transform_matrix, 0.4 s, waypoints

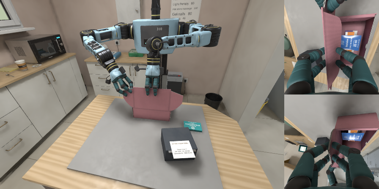R 568 -70 1072, 34 61 -72, -94 24 -24, 0, tips 19 -7 130, 19 7 130, -19 7 130, -19 -6 130. L 562 53 1080, 27 0 -96, -96 0 -27, 18, tips 19 17 130, 19 -17 131, -19 -17 130, -19 18 130. Base. Camera 1100 137 1420, -81 -21 -54, -22 97 -4
right matrix: -0.026 -0.940 0.339 0.568 -0.755 0.241 0.609 -0.070 -0.655 -0.240 -0.717 1.072; gripper: 0.000; thumb: 0.019 -0.007 0.130; index: 0.019 0.007 0.130; middle: -0.019 0.007 0.130; ring: -0.019 -0.006 0.130
left matrix: -0.003 -0.962 0.274 0.562 -1.000 0.002 -0.003 0.053 0.002 -0.274 -0.962 1.080; gripper: 0.018; thumb: 0.019 0.017 0.130; index: 0.019 -0.017 0.131; middle: -0.019 -0.017 0.130; ring: -0.019 0.018 0.130
base: 0.000 0.000 0.000

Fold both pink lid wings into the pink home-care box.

right matrix: -0.025 -0.939 0.342 0.568 -0.756 0.241 0.608 -0.070 -0.654 -0.243 -0.716 1.072; thumb: 0.019 0.010 0.121; index: 0.019 -0.019 0.114; middle: -0.019 -0.019 0.114; ring: -0.019 0.019 0.115
left matrix: -0.003 -0.961 0.275 0.562 -1.000 0.002 -0.002 0.053 0.002 -0.275 -0.961 1.079; gripper: 0.050; thumb: 0.019 0.036 0.131; index: 0.019 -0.031 0.131; middle: -0.019 -0.031 0.131; ring: -0.019 0.037 0.131
